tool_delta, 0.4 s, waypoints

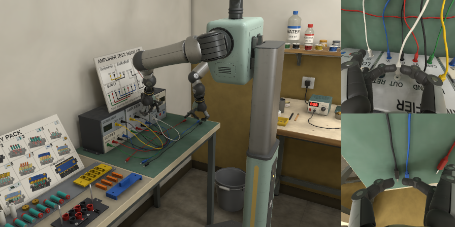R 171 785 1915, 6 97 25, -85 -8 53, 14, tips 0 -17 129, 23 100 131, 0 15 130, -23 100 131. L -159 692 1797, -12 96 24, -58 13 -81, 5, tips 0 13 128, 23 -77 145, 0 -10 131, -23 -77 145. Base. Camera 815, -1 36 93, 100 3 0

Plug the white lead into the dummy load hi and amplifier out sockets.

R501500500500500500501t500501500i500503497m500499500r500503498 L497500501500500500495t500491495i500500500m500515490r500500500 B500500500
